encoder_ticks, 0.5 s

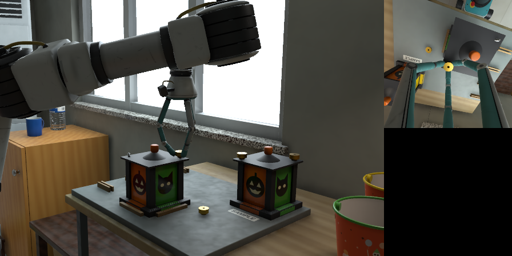R joints 118 53 -106 108 -77 88 160, 476 -185 966, 0 0 -100, 29 96 0, 20, tips 0 -16 198, 15 9 199, -14 9 198. Torso joints 283. Base. Camera -244 -946 1224, 70 70 -18, 71 -71 1
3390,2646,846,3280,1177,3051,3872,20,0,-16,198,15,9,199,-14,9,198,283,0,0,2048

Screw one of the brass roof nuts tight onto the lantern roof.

3360,2648,883,3281,1161,3070,3340,26,0,-19,199,18,11,199,-16,10,199,284,0,0,2048
